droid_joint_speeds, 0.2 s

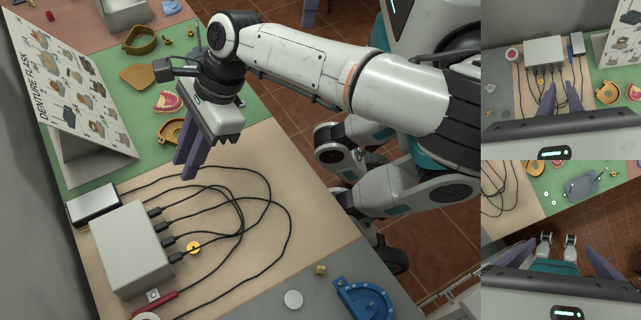R joints 126 14 -83 100 -52 97 -89, 305 -1 1041, 0 0 -100, 0 -100 0, 128. L joints -37 135 40 109 -84 70 -97, 514 321 933, 36 22 -91, 52 -86 -1, 25. Torso joints 242. Camera 387 670 1501, 5 -54 -84, -100 -6 -2

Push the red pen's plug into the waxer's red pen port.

done
